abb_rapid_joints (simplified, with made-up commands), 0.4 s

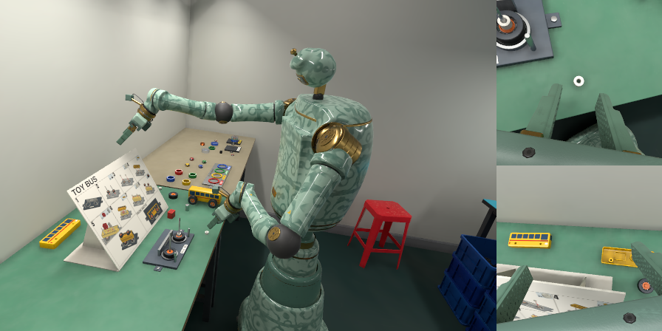R joints 83 13 -58 49 67 -80 -130, 750 -169 327, 64 3 -77, 4 -100 0, 110. L joints 38 32 -78 117 40 -80 -113, 374 29 66, 43 -35 -83, -63 -78 0, 38. Torso joints 395. Base. Camera 448 1027 720, -16 -91 -37, -98 13 12
T_ROB_R: MoveAbsJ [83.5,13.3,-58.0,48.6,66.8,-80.1,-129.5], v10, fine, tool0;
T_ROB_R: g_MoveTo 110.0;
T_ROB_L: MoveAbsJ [38.4,31.6,-77.8,117.5,39.6,-80.2,-113.0], v10, fine, tool0;
T_ROB_L: g_MoveTo 38.4;
Set_torso [395.5];
Set_base [0.0,0.0,0.0];

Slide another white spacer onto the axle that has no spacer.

T_ROB_L: MoveAbsJ [38.4,28.9,-78.8,110.1,36.7,-73.8,-115.7], v100, fine, tool0;
Set_base [-0.1,0.0,0.0];
